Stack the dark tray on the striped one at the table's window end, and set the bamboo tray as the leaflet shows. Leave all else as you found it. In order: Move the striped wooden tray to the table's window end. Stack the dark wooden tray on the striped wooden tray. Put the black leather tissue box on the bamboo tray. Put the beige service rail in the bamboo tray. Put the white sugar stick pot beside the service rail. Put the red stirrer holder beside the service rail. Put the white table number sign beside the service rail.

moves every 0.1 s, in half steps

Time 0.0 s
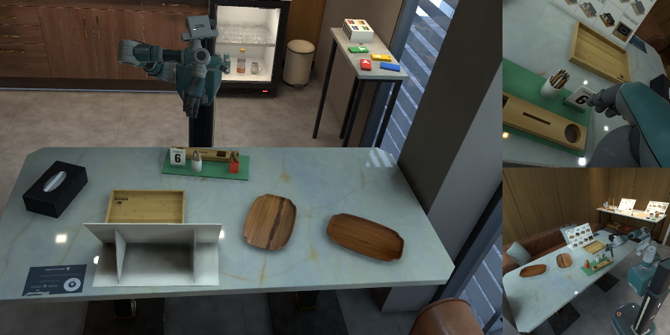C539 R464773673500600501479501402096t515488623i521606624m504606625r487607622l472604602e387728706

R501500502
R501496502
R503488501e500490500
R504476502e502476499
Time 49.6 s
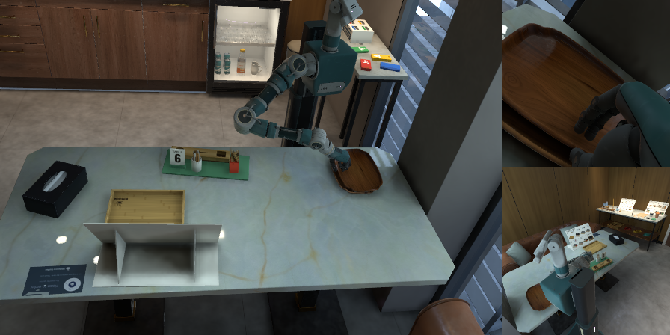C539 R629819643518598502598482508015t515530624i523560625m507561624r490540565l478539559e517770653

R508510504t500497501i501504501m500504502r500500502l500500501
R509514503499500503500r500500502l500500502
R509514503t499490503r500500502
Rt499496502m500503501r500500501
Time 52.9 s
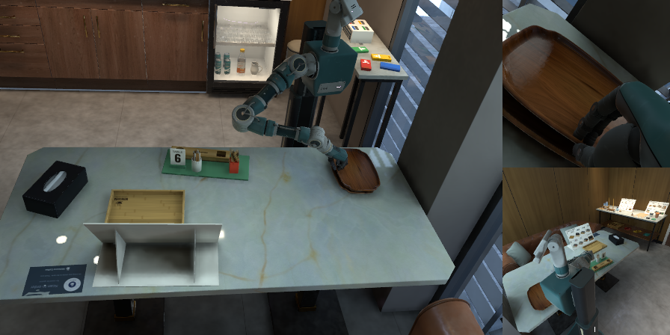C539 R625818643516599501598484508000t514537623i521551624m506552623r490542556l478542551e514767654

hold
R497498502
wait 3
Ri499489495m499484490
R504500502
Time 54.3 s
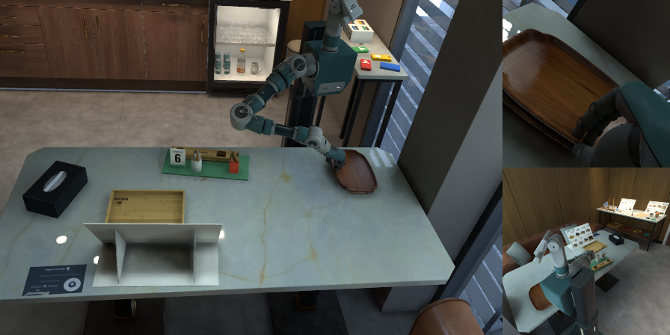C539 R623818642516599501598484508001t514536624i523552624m506551623r490543556l478542551e513766654

Rt500499500i500502500m500502500
Rt500499499i500502500m500503500
Rt500499499i500503500m500503500
Rt500494500i501510501m500510501r500498504l500499503
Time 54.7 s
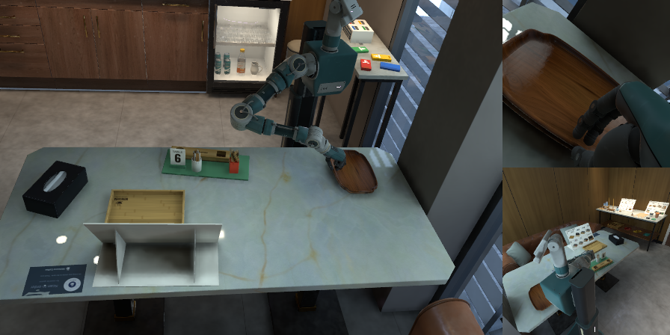C539 R623818642516599501598484508006t514533623i523554624m506554624r490543556l478542551e513766654

Rt501495501i501510501m500510501r500499503
Ri501508501r500498507l501498506
Ri500504500m500504501r500500504
Ri500502500r500500504l500500503
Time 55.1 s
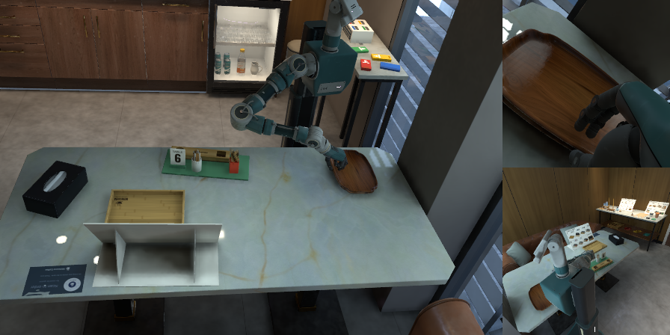C539 R623818642515599501598484508021t515528624i524564625m506564625r490541562l479539556e513766654

Rr500500502l500500502
Rr500500502l500500502
hold
Rr500500502
R502490503r500499501l501500501
R502472503r500499501
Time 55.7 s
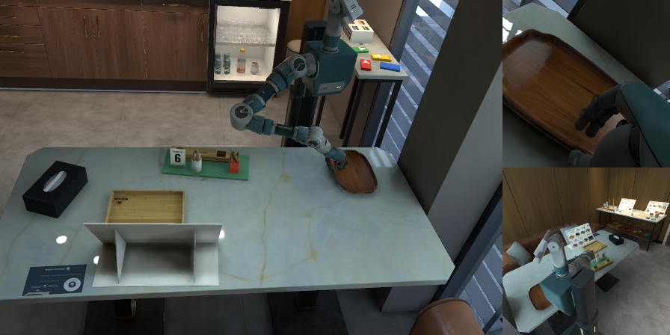C539 R623817643515599501598485508022t515528624i524565625m506565625r490541565l478539559e513766654

R501450502e493474490
R501430502
R501428502
R502442503
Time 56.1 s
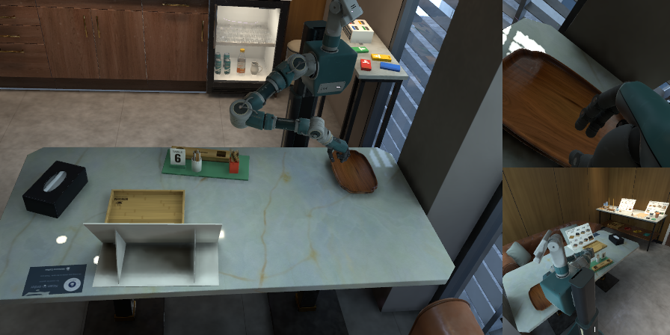C539 R623804642515599501598485508022t515528624i524565625m506565625r490540566l479539560e512760652

R502464503
hold
hold
R501500502
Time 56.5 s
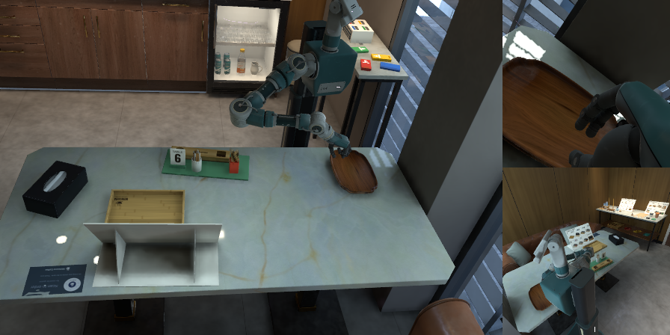C539 R623800642515599501598485508022t515528624i524565625m506565625r490540566l479539560e512759651

hold
B499499500
B498497500
B497493500
B495488500
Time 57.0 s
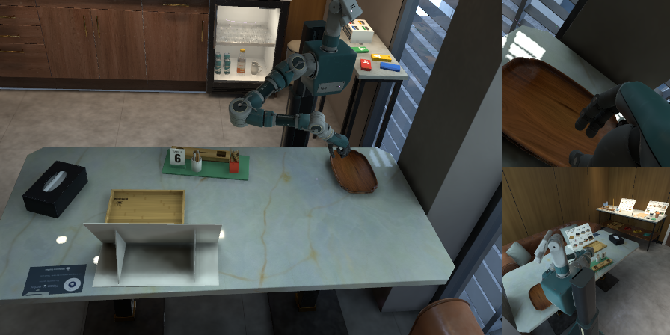C539 R622800643515599501598485508022t515528624i524565625m506565625r490540566l479539560e511759651

B493484500
B491481500
B490477500
B488473500
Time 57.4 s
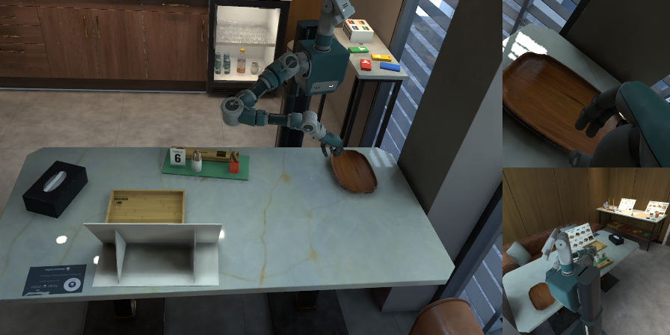C539 R613800643515599501598485508022t515528624i524565625m506565625r490540566l479539560e502759652

B487470500
B485467500
B484464500
B482461500
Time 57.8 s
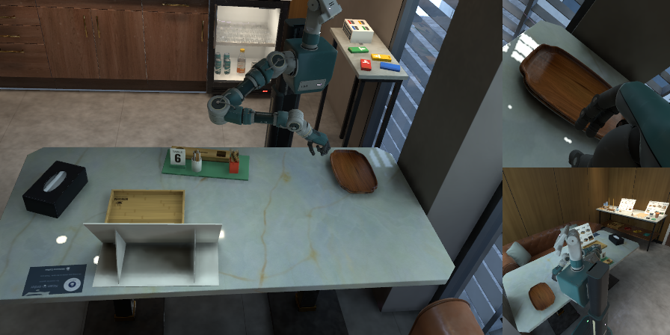C539 R598800645515599501598485508022t515528624i524565625m506565625r490540566l479539560e487759653

B481458500
B480455500
B479452500
B478450500
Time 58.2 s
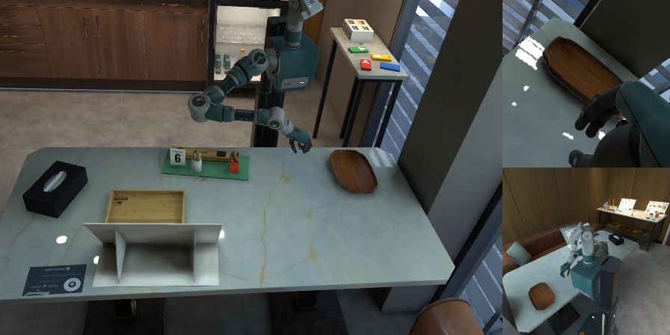C539 R580800646515599501598485508022t515528624i524565625m506565625r490540566l479539560e466759655

B477449500
B476447500
B476445500
B475444500
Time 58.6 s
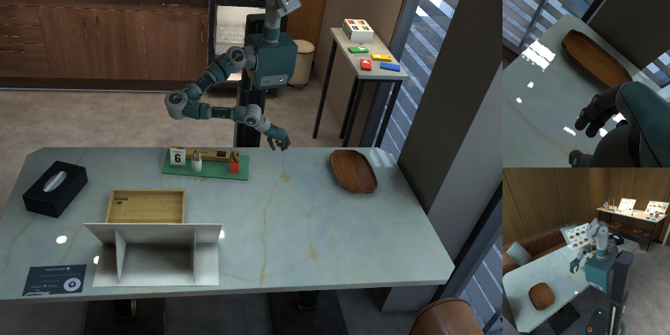C539 R553800649515599501598485508022t515528624i524565625m506565625r490540566l479539560e442759657

B475443500
B474442500
B474442500
B474442500
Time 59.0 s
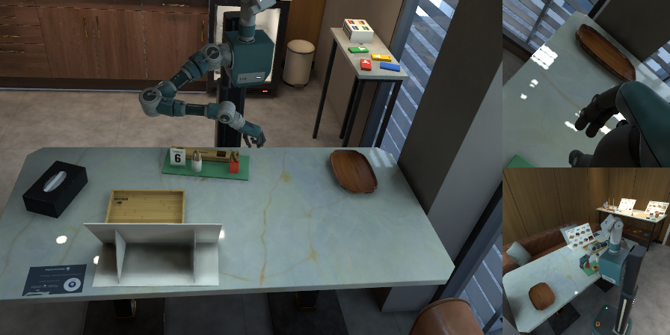C539 R529800651515599501598485508022t515528624i524565625m506565625r490540566l479539560e415759660

B474442500
B474442500
B474442500
B474443500
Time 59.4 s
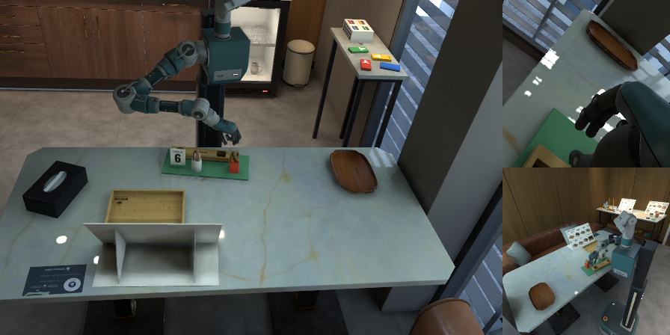C539 R499800653515599501598485508022t515528624i524565625m506565625r490540566l479539560e388759662

B475444500
B476446500
B477448500
B477450500
